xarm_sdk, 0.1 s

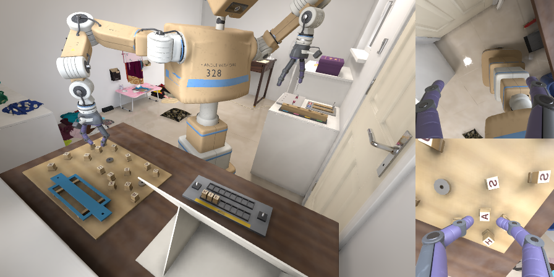R 7 -566 798, 0 0 -100, -65 -76 0, 35, tips 0 -26 146, 0 26 147. L 308 200 1090, 0 0 -100, 0 -100 0, 126, tips 0 75 146, 0 -74 147. Base. Camera 802 -574 1292, -68 50 -54, 54 84 10
right.set_servo_cartesian([7.2, -566.3, 797.8, -179.8, 0.2, -40.2])
right.set_gripper_position(237)
right.move_thumb(0.0, -25.6, 146.3)
right.move_index(0.0, 26.1, 146.6)
left.set_servo_cartesian([308.0, 200.5, 1089.7, -179.9, 0.0, 0.0])
left.set_gripper_position(850)
left.move_thumb(0.0, 74.6, 146.0)
left.move_index(0.0, -74.0, 146.6)
base.move(0.0, 0.0, 0.0)

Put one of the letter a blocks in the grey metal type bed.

right.set_servo_cartesian([8.9, -565.7, 785.7, -179.8, 0.3, -39.0])
right.set_gripper_position(238)
right.move_index(0.0, 26.8, 146.5)
left.set_servo_cartesian([308.1, 200.4, 1089.6, -180.0, -0.1, 0.0])
